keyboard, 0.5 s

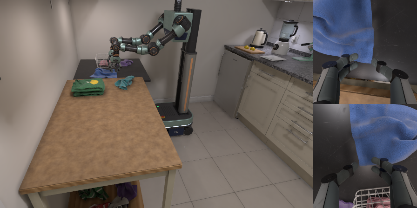R -407 605 1790, -6 98 -19, -96 -11 -24, 31, tips 0 -24 145, 12 23 147, -12 23 146. L -357 604 1634, -15 98 14, 97 11 24, 31, tips 0 24 146, 12 -23 146, -12 -24 147. Base. Camera 632, 3 50 87, 100 -5 0

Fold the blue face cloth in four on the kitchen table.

R> a1 f39 s1 L> d1 f39 s2 l1
